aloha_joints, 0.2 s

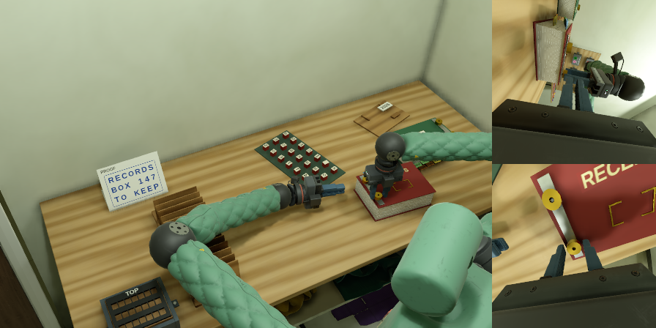R joints 40 90 -38 138 -88 91 80, 474 -441 93, 0 0 -100, -53 -85 0, 33. L joints 95 6 -115 94 32 44 -38, 569 -362 103, -56 -83 0, 1 0 100, 7. Torso joints 539. Base. Camera -101 680 1388, 52 -49 -70, -68 -73 -1
[1.655, 0.103, -2.014, 1.639, 0.564, 0.775, -0.656, 0.06, 0.704, 1.575, -0.659, 2.413, -1.540, 1.597, 1.403, 0.30, 0.539, 0.000, 0.000, 0.000]

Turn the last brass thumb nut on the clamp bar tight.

[1.656, 0.103, -2.014, 1.639, 0.564, 0.775, -0.656, 0.08, 0.697, 1.580, -0.653, 2.416, -1.545, 1.590, 0.923, 0.30, 0.539, 0.000, 0.000, 0.000]
